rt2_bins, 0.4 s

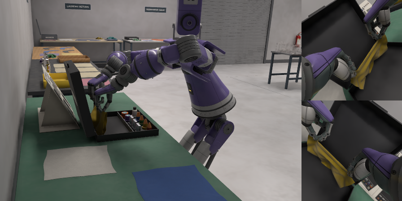R 590 -12 132, 14 5 -99, 94 30 15, 0, tips 18 40 123, 23 49 123, 8 47 126, -10 43 56. L 590 164 131, 12 -6 -99, -88 45 -14, 0, tips 17 -37 123, 23 -52 124, 8 -46 125, -10 -43 56. Base. Camera 843 1492 556, -34 -90 -27, -94 34 3

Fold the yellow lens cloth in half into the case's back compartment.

0 113 128 113 124 135 128 254 128 128 128 128 128 128 128 128 128 128 128 128 112 127 114 130 134 128 255 128 128 128 128 128 128 128 128 128 128 128 128 128 128 128
